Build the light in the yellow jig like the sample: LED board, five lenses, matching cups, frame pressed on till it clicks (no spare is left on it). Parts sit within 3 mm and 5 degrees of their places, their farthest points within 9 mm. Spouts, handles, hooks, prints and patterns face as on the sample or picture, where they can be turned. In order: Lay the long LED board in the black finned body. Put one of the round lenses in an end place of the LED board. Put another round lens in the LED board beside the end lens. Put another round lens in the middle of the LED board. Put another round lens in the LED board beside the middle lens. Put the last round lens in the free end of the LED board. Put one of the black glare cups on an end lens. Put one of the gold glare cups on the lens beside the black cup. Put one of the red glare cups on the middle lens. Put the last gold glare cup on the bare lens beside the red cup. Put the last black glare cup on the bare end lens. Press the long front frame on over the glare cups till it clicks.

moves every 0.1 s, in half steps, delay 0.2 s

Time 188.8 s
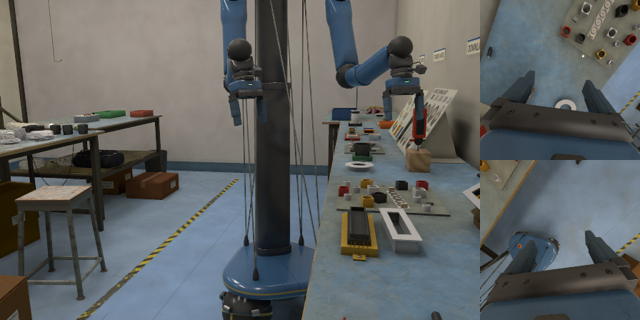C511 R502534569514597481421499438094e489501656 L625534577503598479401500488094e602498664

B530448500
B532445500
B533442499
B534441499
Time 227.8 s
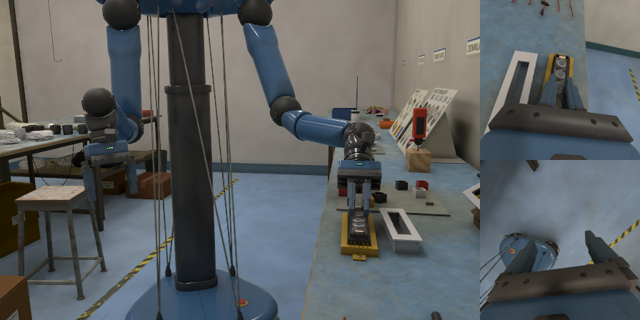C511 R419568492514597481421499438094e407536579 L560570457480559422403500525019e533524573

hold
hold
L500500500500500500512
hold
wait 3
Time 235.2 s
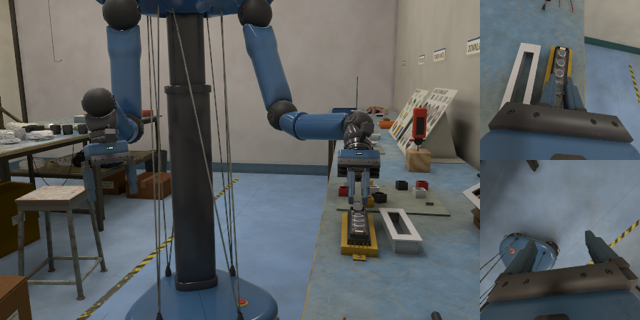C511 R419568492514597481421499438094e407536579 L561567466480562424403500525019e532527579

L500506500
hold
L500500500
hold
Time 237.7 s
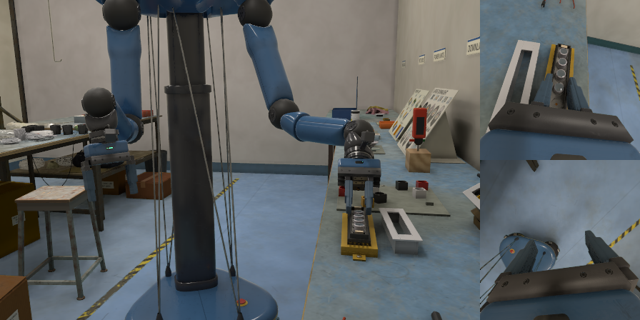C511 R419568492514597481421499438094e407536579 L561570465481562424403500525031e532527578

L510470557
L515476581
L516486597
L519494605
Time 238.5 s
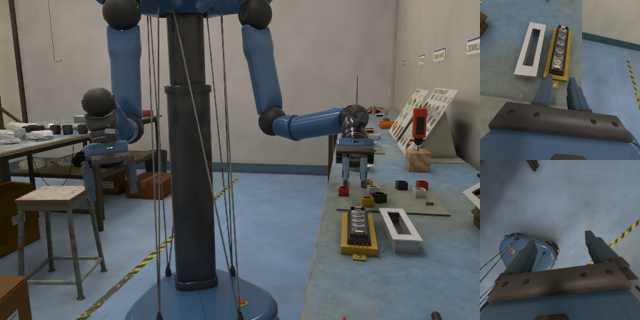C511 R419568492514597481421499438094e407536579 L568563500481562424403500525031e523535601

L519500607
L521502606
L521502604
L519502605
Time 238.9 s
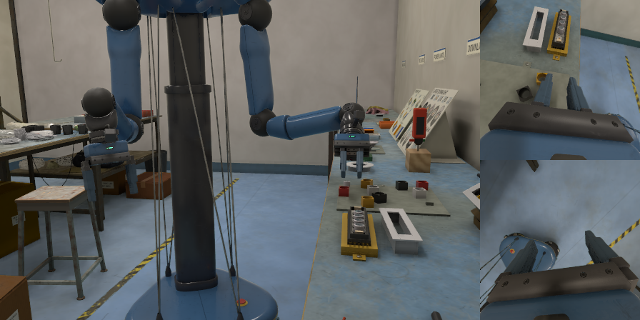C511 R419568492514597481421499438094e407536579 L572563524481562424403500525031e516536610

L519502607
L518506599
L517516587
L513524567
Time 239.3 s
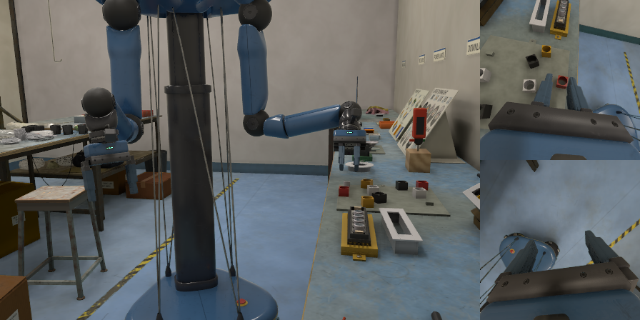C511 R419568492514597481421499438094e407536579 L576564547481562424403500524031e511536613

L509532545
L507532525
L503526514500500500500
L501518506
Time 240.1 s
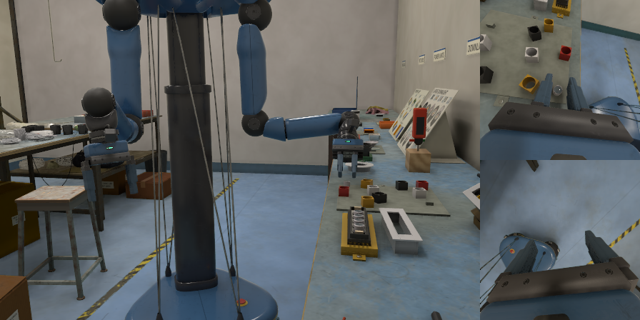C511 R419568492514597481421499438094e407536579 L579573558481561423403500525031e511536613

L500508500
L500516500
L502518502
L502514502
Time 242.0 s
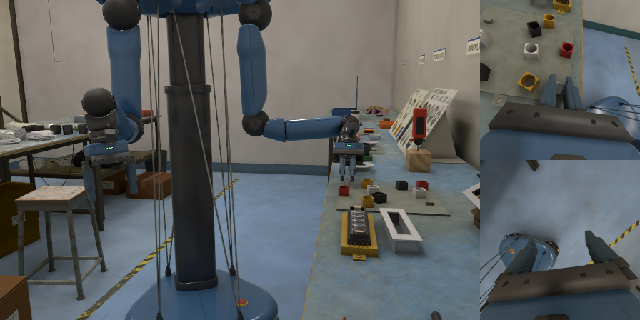C511 R420568492514597481421499438094e407536579 L579574558481561424403500525019e511536613

L487456431
L485472411
L484488403
L482496401
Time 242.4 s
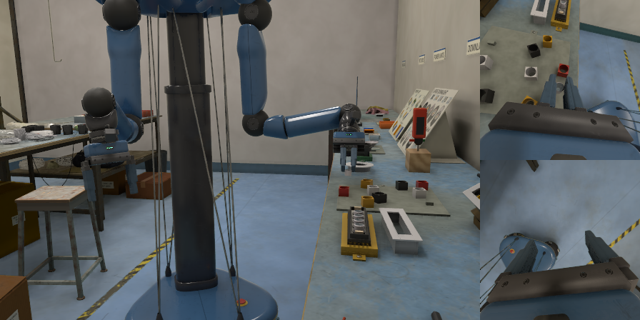C511 R419568492514597481421499438094e407536579 L576565544481562424403500525019e512536613

L481500399
L481500399
L482500401
L483500399
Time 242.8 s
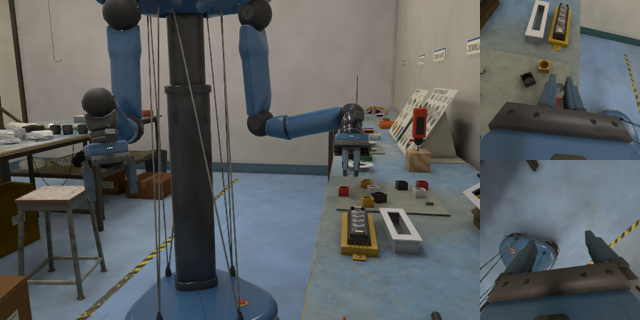C511 R419568492514597481421499438094e407536579 L572564521480562424403500525019e517536609

L483500399500500500500
L484500401
L484502405
L485502411
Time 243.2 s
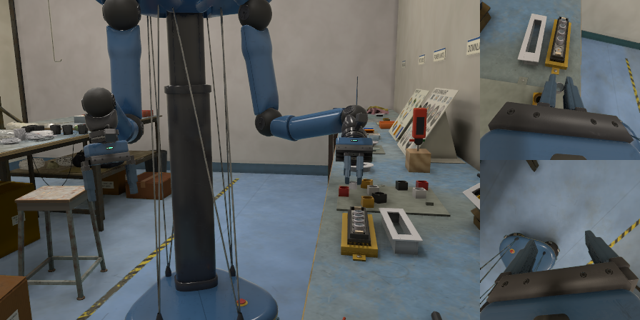C511 R419568492514597481421499438094e407536579 L568564499480562424403500525019e524534600

L486502421
L489504433
L492506447
L492506459
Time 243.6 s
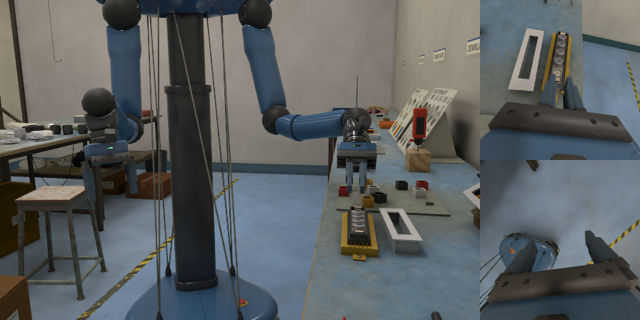C511 R419568492514597481421499438094e407536579 L565565481480562424403500525019e529531590

L495510468
L496512476
L497510486
L499510492
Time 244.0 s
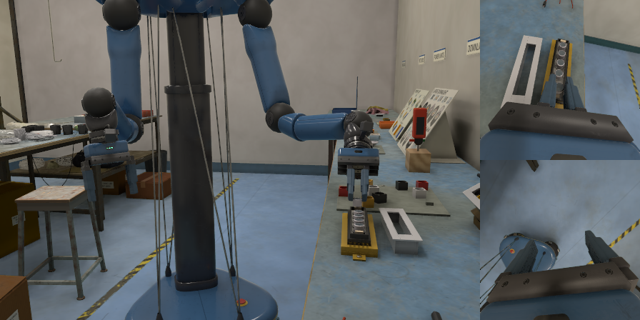C511 R419568492514597481421499438094e407536579 L563567473480562424403500525019e530529584

L500508498
L500504500
hold
hold
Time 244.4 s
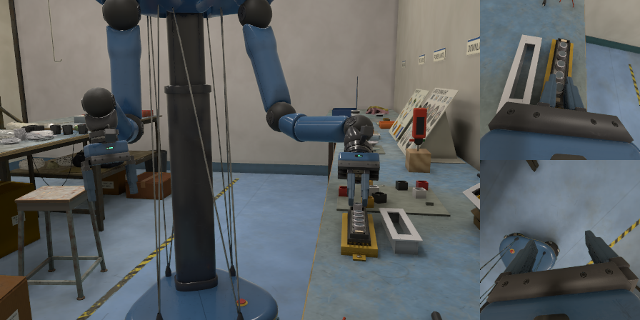C511 R419568492514597481421499438094e407536579 L563569472480562424403500525019e531529584

L500502500
L502504500
L502504500
L500504500
L500504500
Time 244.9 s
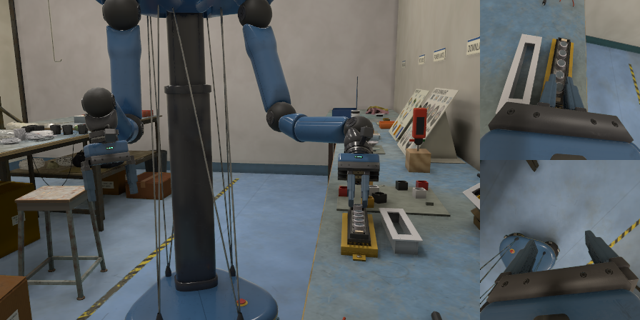C511 R419568492514597481421499438094e407536579 L563569472480561424403500525019e531529583

L500504500
L500504500
hold
hold
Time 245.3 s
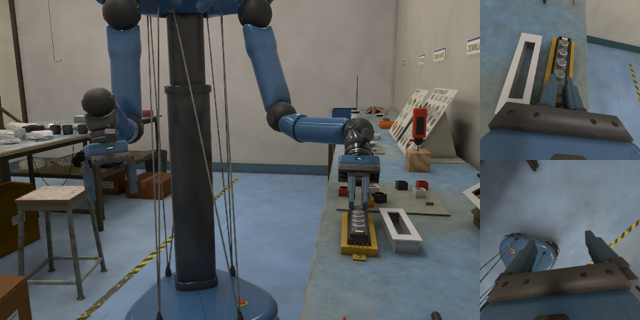C511 R419568492514597481421499438094e407536579 L563570472480562424403500525019e531529583

L500500500500500500520
hold
hold
hold
L500496502
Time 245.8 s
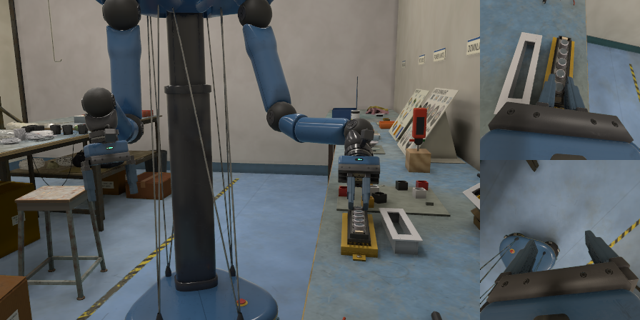C511 R419568492514597481421499438094e407536579 L563571472480562424403500525036e531529583

L503484506
L507474511
L519470530500492500500
L531472551500482500500
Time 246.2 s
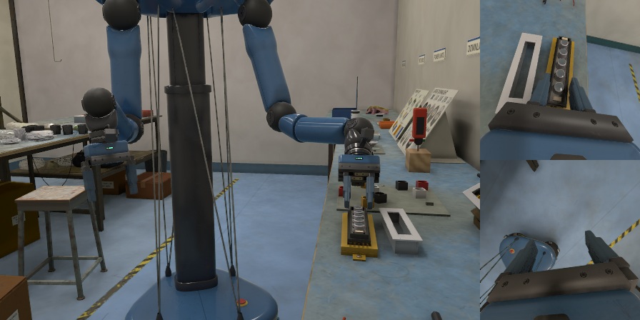C511 R419568492514597481421499438094e407536579 L564568472480562424403500525039e531529584

L543480568498474500500
L550490577498468500500
L553496583500464500500
L553498583500464500500
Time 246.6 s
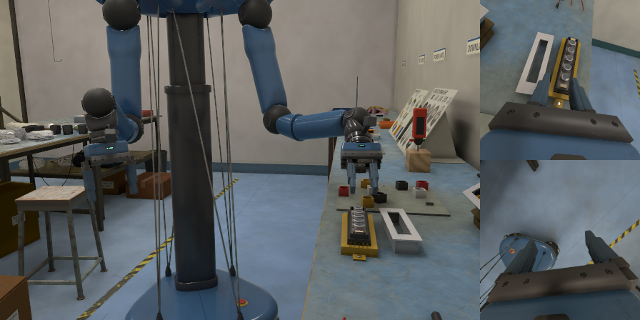C511 R419568492514597481421499438094e407536579 L573563487495561421400500506039e526533595

L553502579498466500500
L550506577498466500500
L543512568500470500500
L536518555500474498500
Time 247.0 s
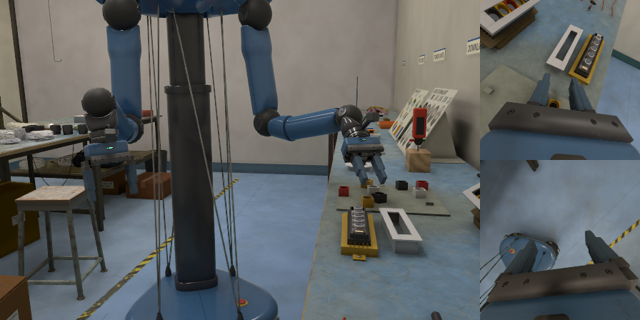C511 R419568492514597481421499438094e407536579 L583563503514560421402500483039e518536607

L526522539500480498500
L517526526500486500500
L510524515
L505520506
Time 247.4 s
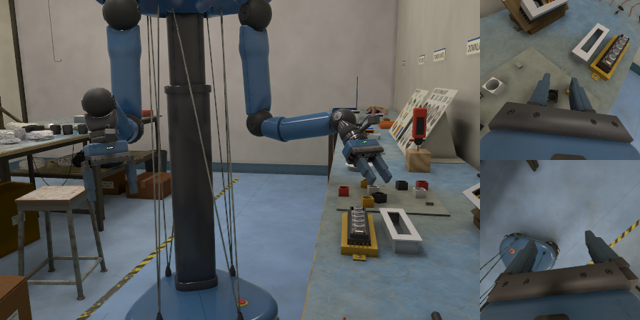C511 R419568492514597481421499438094e407536579 L590567514528560425406500466039e514536611

L502514502
L500506500
hold
hold
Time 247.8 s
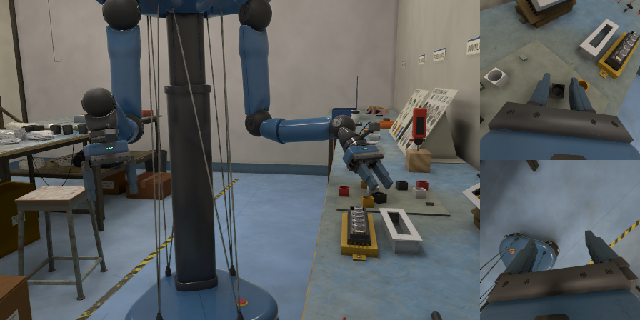C511 R419568492514597481421499438094e407536579 L592571516529560425407500464039e513536611

L500510500
L500522500
L500522500
L500516500502500500500
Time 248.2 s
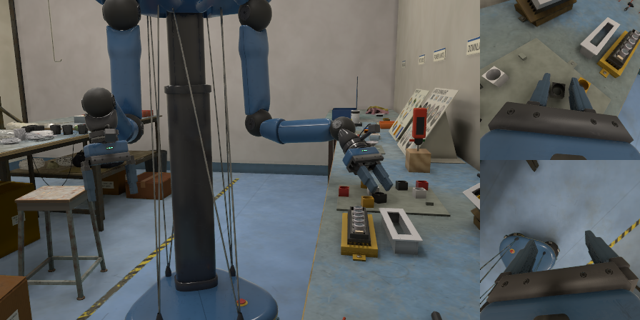C511 R419568492514597481421499438094e407536579 L591574516529560425407500464039e514536611

L500510500
L500504500
L500502500
hold
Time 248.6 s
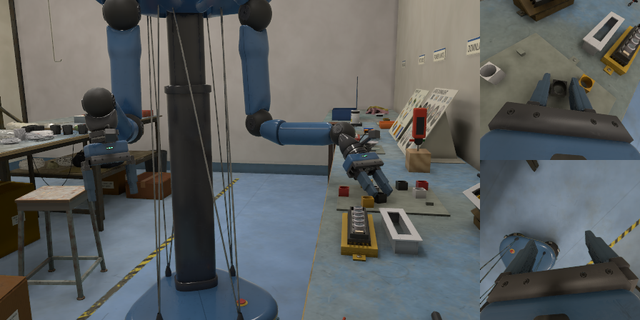C511 R419568492514597481421499438094e407536579 L592577515529561426407500464039e514536611

hold
L500500500500500500486
hold
hold
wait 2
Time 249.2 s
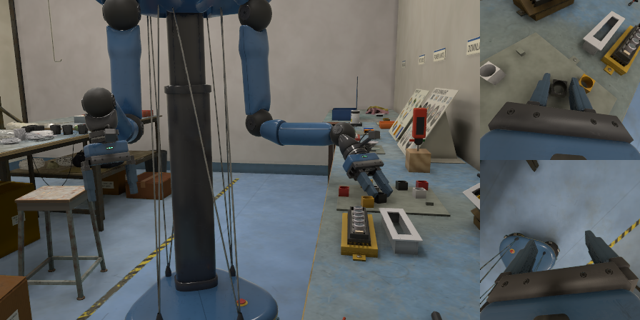C511 R419568492514597481421499438094e407536579 L592577515529561426407500464027e514536611

hold
L498496500500500500496
L498484498
L498466496
L492446485500506500500
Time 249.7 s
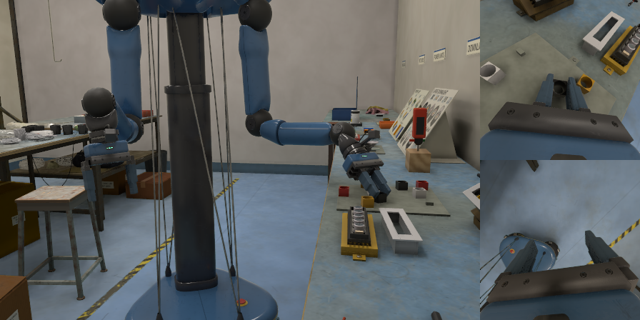C511 R419568492514597481421499438094e407536579 L591575515529561426407500464027e514536611

L485434467500512500500
L472442441500518500500
L459460418500522500500
L454482408498524500500
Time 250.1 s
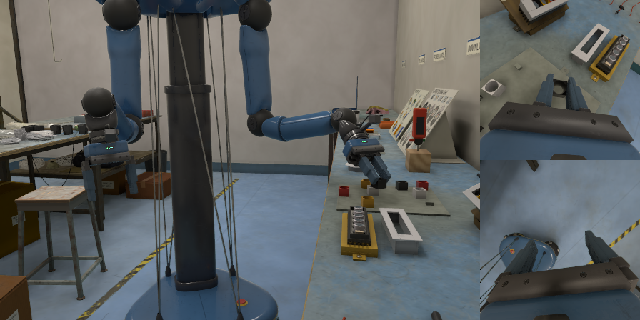C511 R419568492514597481421499438094e407536579 L588563508523561424404501472027e517536607

L454494404498524500500
L454498404500524500500
L452498405500524500500
L452500405500524500500
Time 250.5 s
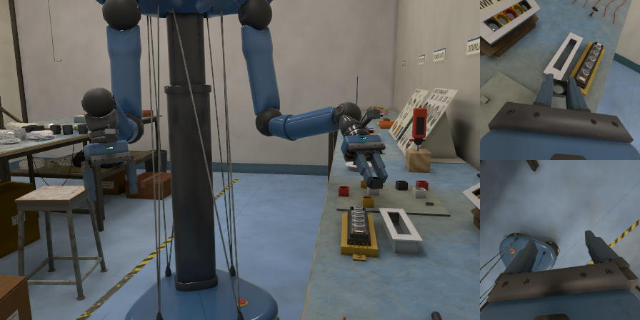C511 R419568492514597481421499438094e407536579 L577560486509561421401501490027e524534596

L452500405500524500500
L454500406500522500500
L456500410500522500500
L462500422500520500500
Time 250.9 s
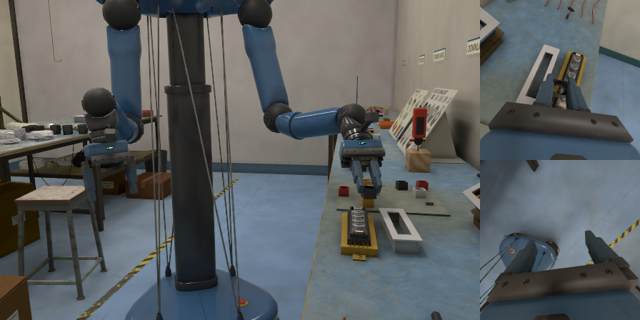C511 R419568492514597481421499438094e407536579 L566560465494561421400501508027e530528581

L467502433498516500500
L472504445498514500500
L479506456500512500500
L485510467
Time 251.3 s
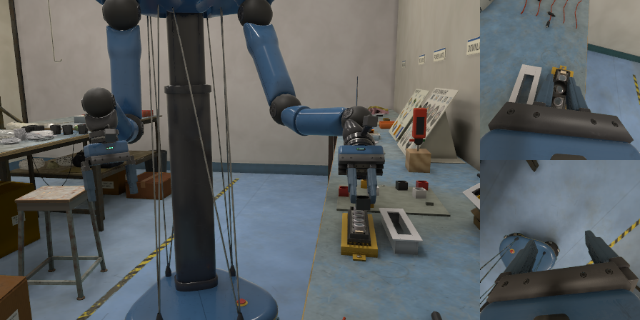C511 R419568492514597481421499438094e407536579 L559561449484560422402501521027e534521567

L487512475500504500500
L492512485
L497508492
L498508498
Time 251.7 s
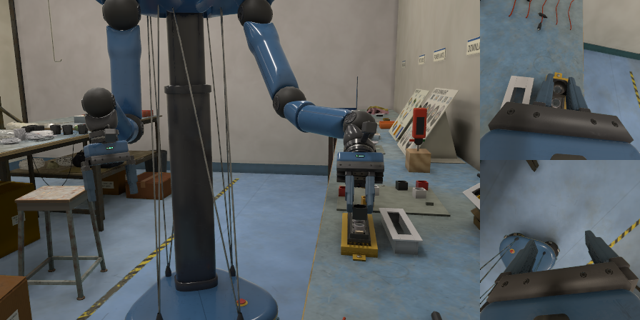C511 R419568492514597481421499438094e407536579 L556564443480560423403501525027e535516561

L500504500
L500502500
hold
hold
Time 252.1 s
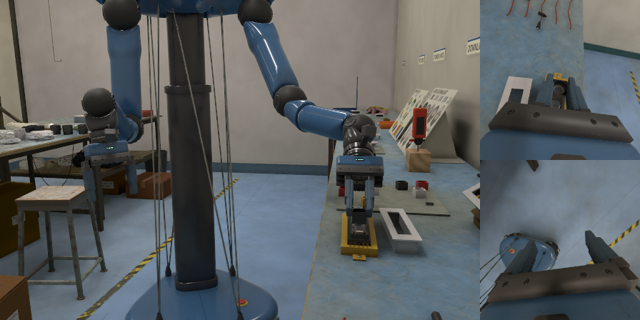C511 R419568492514597481421499438094e407536579 L556565443480560423403501525027e535516560

L502502500
L502504500
L502504500
L500506500502500502500
L500510502
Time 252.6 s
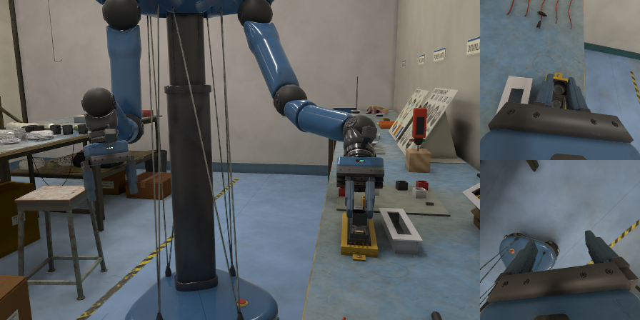C511 R419568492514597481421499438094e407536579 L556566442481560423403501525027e535515560

L500514502500500500500
L500514500
L500510500
L500506500
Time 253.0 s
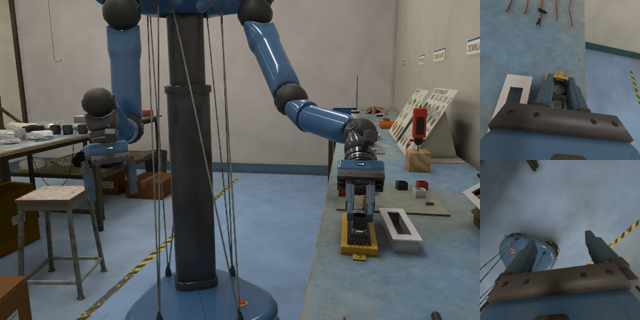C511 R419568492514597481421499438094e407536579 L556568443480561423403500525027e536514559

hold
L500500500
hold
hold
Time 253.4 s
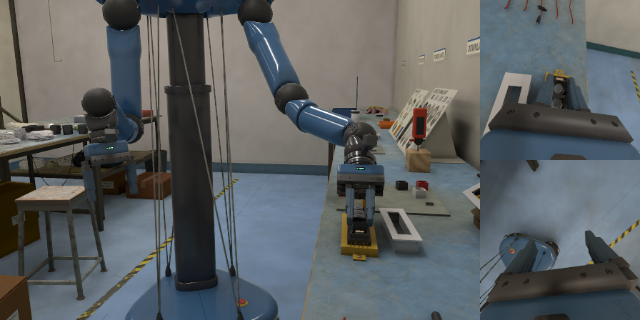C511 R419568492514597481421499438094e407536579 L556570442480561423403500525027e536514558

L498500500500500500511
hold
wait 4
L502490502
L503476506
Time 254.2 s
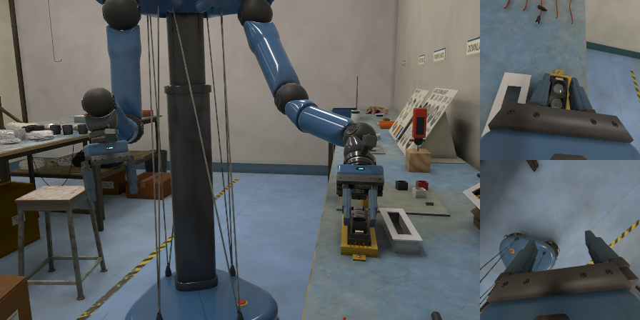C511 R419568492514597481421499438094e407536579 L556570442480561423403500525038e536514558

L508468523
L517466548500498500500
L526474572500496500500
L533488589500494500500
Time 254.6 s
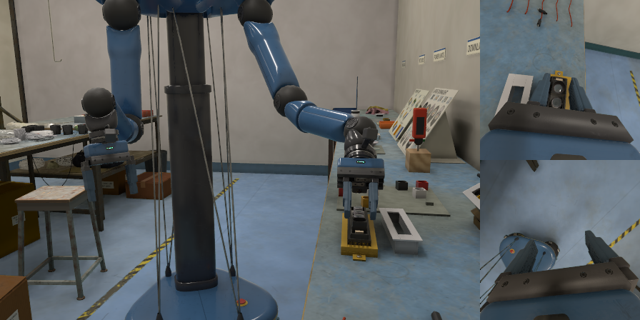C511 R419568492514597481421499438094e407536579 L557564446481561423403500525038e535519565

L536498599498492500500
L537500601498494500500
L536500599500494502500
L536502599500494500500
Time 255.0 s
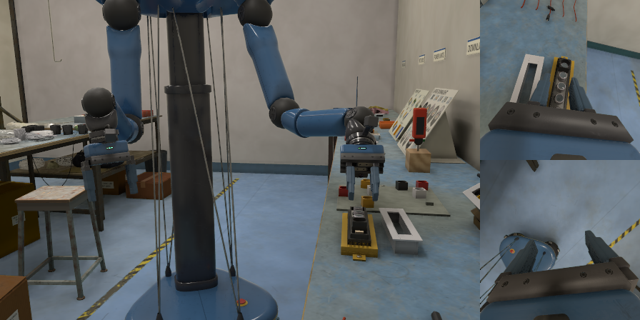C511 R420568492514597481421499438094e407536579 L565562466485560422402500520038e531529582

L536502599500494500500
L537502601500492500500
L534506593500494500500
L530514579500496500500
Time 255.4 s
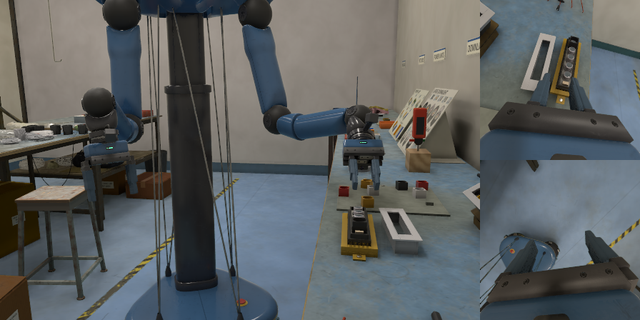C511 R419568492514597481421499438094e407536579 L574562491489560421401500514038e526533597

L522524558500496500500
L514532537500496500500
L508532519
L503528510
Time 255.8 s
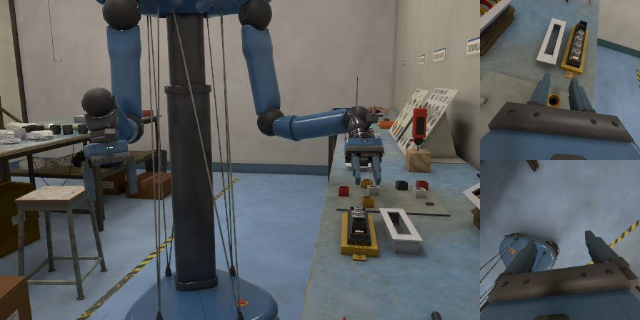C511 R419568492514597481421499438094e407536579 L578566504491560421401500511038e523535603

L502518504
L502510502
hold
L500502500
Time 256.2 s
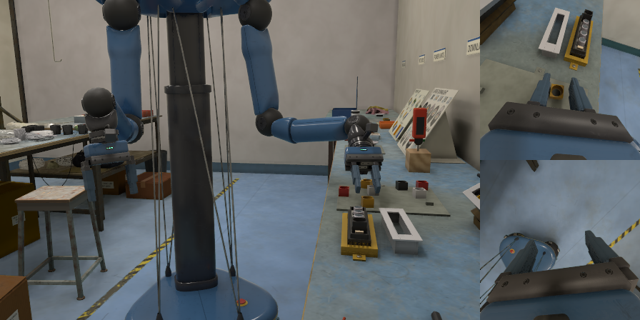C511 R419568492514597481421499438094e407536579 L579571506492560421401500510038e522535604

hold
hold
hold
L500510500
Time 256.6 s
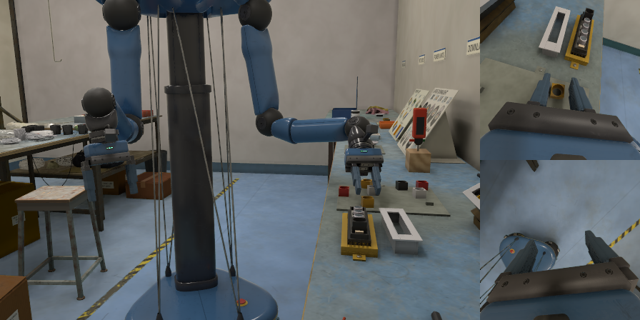C511 R419568492514597481421499438094e407536579 L579572506492560421401500510038e523535604

L500520500
L500520500498498502500
L500516500
L500510500500500500500
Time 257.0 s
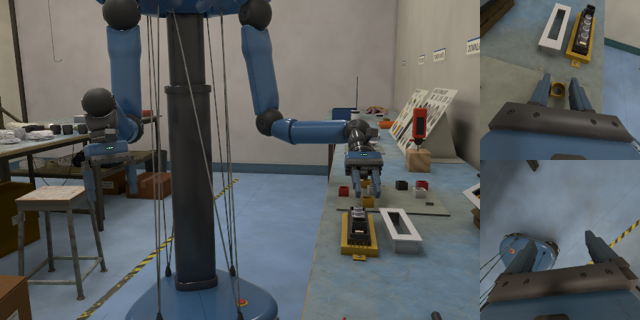C511 R419568492514597481421499438094e407536579 L579575506492560420400500510038e523535604

L500506500
hold
hold
hold
